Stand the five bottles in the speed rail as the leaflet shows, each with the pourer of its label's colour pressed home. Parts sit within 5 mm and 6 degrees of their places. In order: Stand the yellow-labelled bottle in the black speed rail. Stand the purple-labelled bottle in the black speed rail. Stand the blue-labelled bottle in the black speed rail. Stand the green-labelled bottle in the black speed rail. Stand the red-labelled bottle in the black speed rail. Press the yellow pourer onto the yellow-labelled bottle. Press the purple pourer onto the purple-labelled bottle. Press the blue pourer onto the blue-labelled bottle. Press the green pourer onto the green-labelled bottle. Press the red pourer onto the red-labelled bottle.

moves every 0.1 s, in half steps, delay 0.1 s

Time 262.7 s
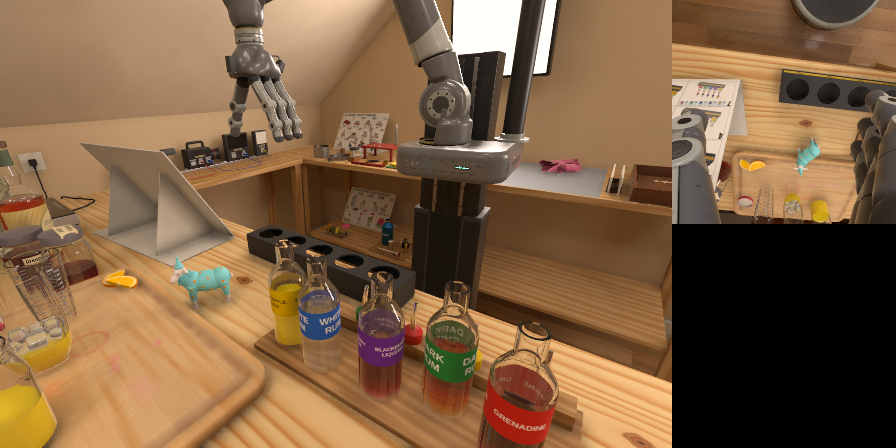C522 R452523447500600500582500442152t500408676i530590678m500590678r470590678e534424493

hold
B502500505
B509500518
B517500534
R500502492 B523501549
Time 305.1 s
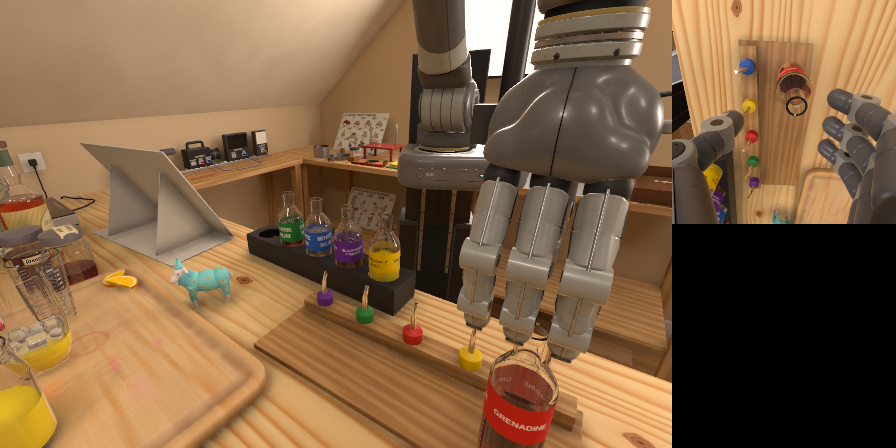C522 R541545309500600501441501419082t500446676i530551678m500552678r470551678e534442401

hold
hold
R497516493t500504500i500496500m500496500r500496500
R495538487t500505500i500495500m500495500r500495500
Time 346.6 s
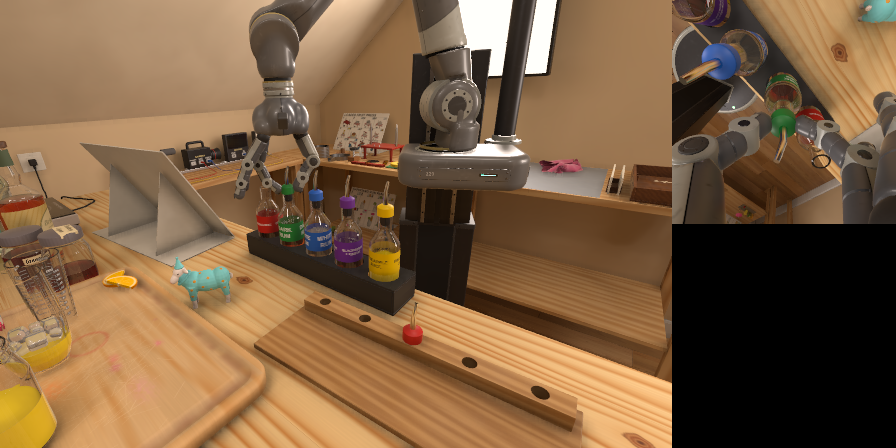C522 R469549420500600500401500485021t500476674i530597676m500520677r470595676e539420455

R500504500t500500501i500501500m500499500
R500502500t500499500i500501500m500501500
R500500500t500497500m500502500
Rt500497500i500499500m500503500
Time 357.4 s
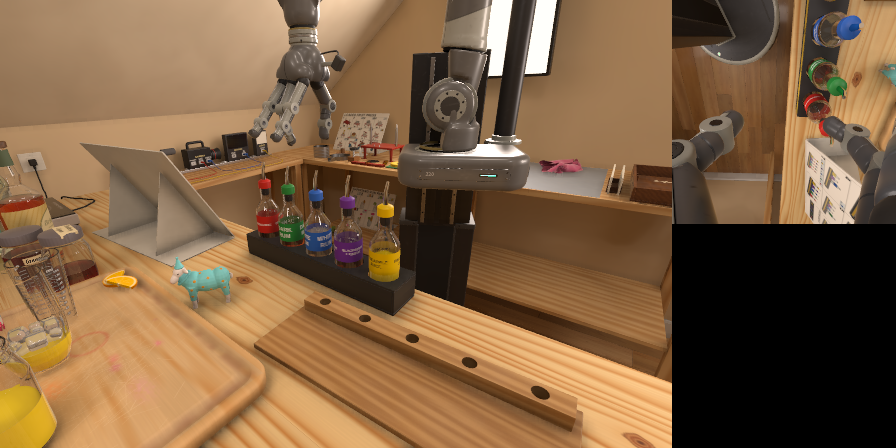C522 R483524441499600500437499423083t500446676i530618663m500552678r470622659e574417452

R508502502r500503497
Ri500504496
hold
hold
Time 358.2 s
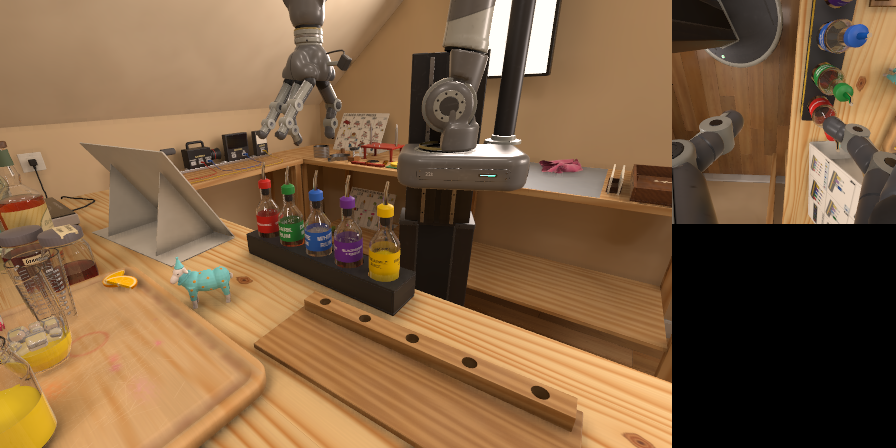C522 R484525441500600500437500423083t500446676i530624657m500552678r470622659e574417452

hold
hold
hold
hold
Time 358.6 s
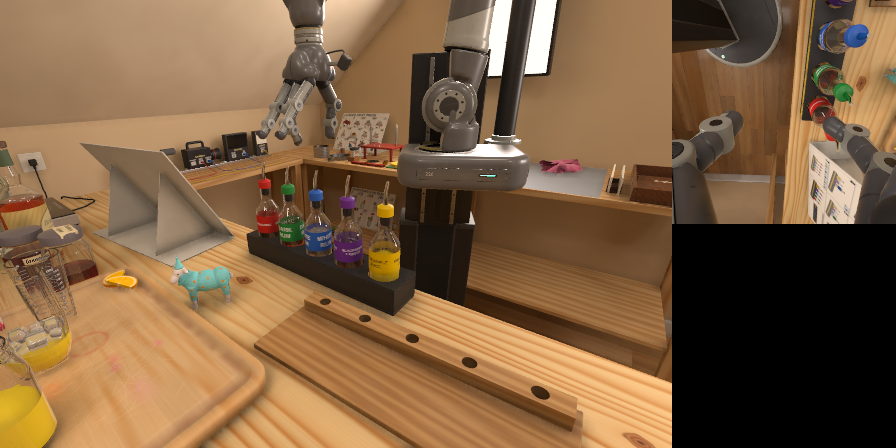C522 R484525441500600500437500423083t500446676i530624657m500552678r470622659e574417452

done
